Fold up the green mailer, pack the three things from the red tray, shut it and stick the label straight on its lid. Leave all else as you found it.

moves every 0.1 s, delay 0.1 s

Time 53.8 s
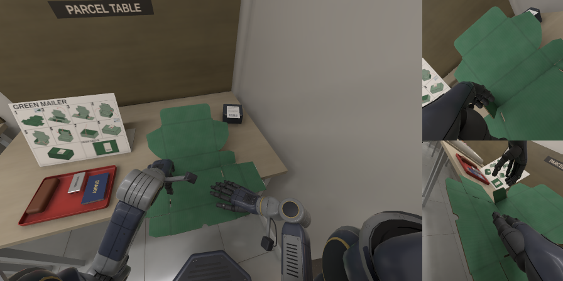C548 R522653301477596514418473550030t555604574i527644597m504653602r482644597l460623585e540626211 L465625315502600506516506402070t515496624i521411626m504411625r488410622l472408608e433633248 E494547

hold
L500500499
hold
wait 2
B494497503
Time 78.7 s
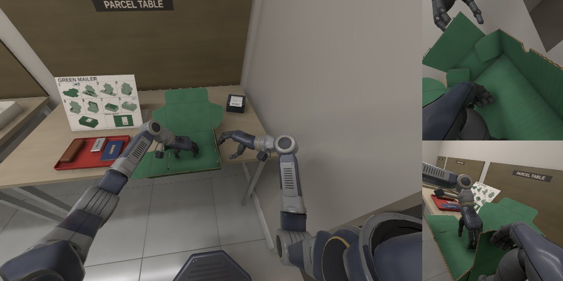C548 R516625351446584508439455565060t515509624i521585625m504584625r488585622l473587609e561632268 L469653364499599511401501484069t515496624i519415625m504409625r488408622l473409608e420609286 E494547

R486508516514476496500i500501500
R486511518513474497500
R489510519510475497500
R496508518508478497500
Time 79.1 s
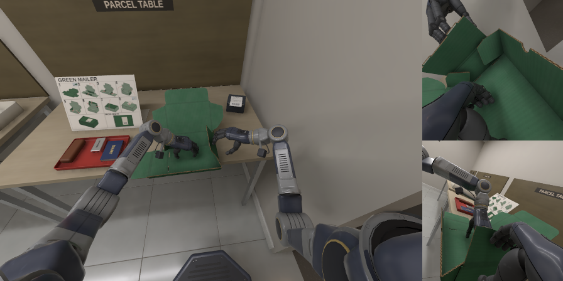C548 R511629358448585504419449529060t515509624i521584625m504584625r488585622l473587609e564625284 L469653364499599511401501484069t515496624i519415625m504409625r488408622l473409608e420609286 E494547

R510500515506486498500i499501501
R526492510e515486514
R537493507500503500500i499500500e518493502
R542501505500507500500
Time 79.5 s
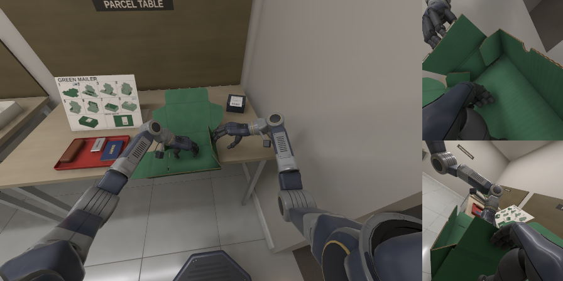C548 R518627364449586502414449511060t515509624i521585626m504584625r488585622l473587609e570619291 L470653364499599511401501484069t515496624i519415625m504409625r488408622l473409608e421609285 E494547

R542506501500508500500
R539508497500508500500
R531506485500505499500i501500500
R523505471500503499500
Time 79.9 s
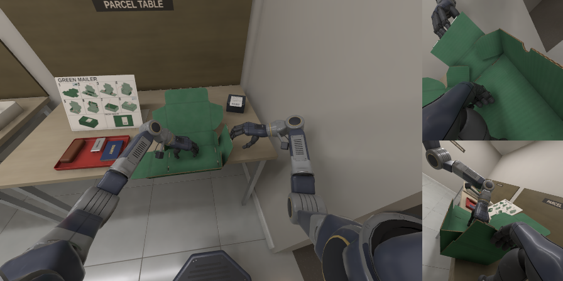C548 R536630363449586508417449521060t515509624i520585626m504584625r488585622l473587609e574622285 L469654364499599511401501484069t515496624i519415625m504409625r488408622l473409608e420609285 E494547

R515503460
R507502454500501500500
R500502452501501499500
R495503453502501499500
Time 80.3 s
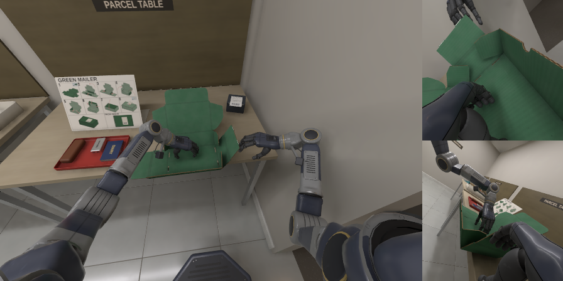C548 R541631346450586510417449523060t515509624i521585626m504584625r488585622l473587609e569630269 L469654364499599511401501484069t515496624i519415625m504409625r488408622l473409608e420609285 E494547

R487506458503502498500
R477510466504504498500
R467514474505505498500
R459517480507506497500
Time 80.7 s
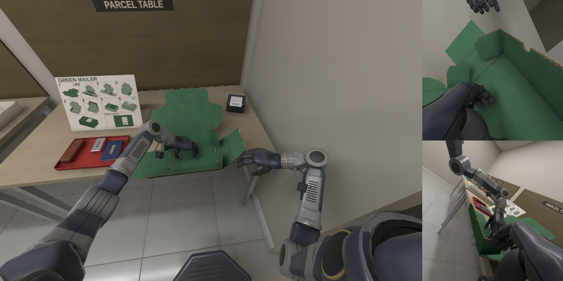C548 R534635329453587518417450524060t515509624i521585626m504584625r488585622l473586609e556636250 L469654364499599511401501484069t515496624i519415625m504409625r488408622l473409608e420609286 E494547

R454519483508507496500
R453520485508507496500
R454520486508506497500
R455520486508506497500
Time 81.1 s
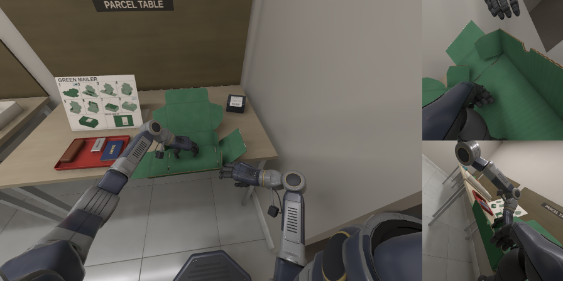C548 R515643322461586533417452527060t515509624i521585626m504584625r488585622l473586609e543633228 L470654364499599511401501484069t515496624i519415625m504409625r488408622l473409608e421609286 E494547

R456518488506506497500
R457515490505505498500
R459512494504503499500e495491482
R461510497e498497493
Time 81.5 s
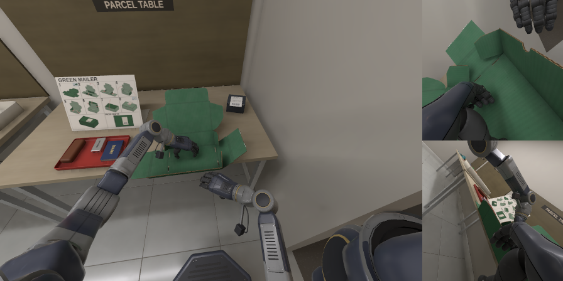C548 R495651317467584543417453529060t515509624i521585626m504584625r488585622l473586609e539628215 L470654364499599511401501484069t515496624i519415625m504409625r488408622l473409608e421609286 E494547

R463509499501501500500e502501501
R464507500e503503505
R475504501
R490502501
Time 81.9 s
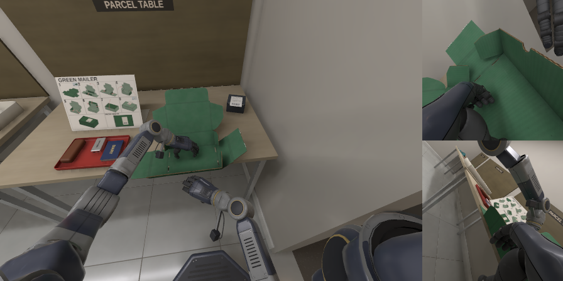C548 R479654317468584545417453530060t515509624i521585626m504584625r488585622l473587609e540628216 L470654364499599511401501484069t515496624i519415625m504409625r488408622l473409608e421609286 E494547

hold
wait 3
R501500500
hold
R501500500
